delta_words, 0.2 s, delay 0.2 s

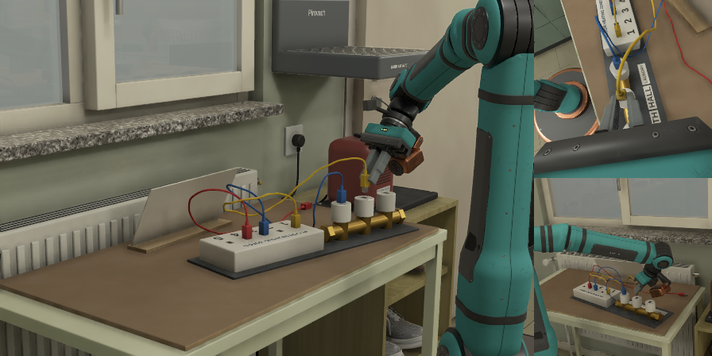R 226 374 1791, -45 80 -40, -66 0 75, 14. Base. Camera 512, 0 21 98, 100 -1 0

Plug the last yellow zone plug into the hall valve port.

R left 1 down 14 near 1 tipaway 0 close 14 B500500500
